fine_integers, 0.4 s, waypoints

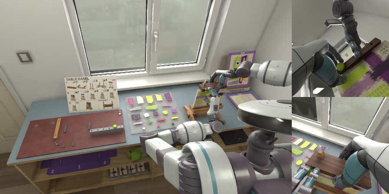R 796 -190 322, -5 34 -94, 99 13 0, 54, tips 21 15 153, 29 89 155, 6 90 154. L 725 -120 307, 99 15 -7, -9 16 -98, 39, tips 21 -29 153, 34 -91 155, 9 -87 154. Base. Camera -179 419 1112, 74 -8 -67, -9 -100 2
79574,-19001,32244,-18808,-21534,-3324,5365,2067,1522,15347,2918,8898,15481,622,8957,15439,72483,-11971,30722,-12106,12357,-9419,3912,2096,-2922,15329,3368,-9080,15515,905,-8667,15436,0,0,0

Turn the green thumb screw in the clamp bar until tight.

79618,-18997,32176,-18781,-21522,-3298,3872,2347,4918,14747,2893,6722,14900,594,7769,15139,72803,-14364,31453,-12154,12432,-9376,3574,2108,-2865,15324,3351,-8576,15443,903,-8458,15418,2,1,2
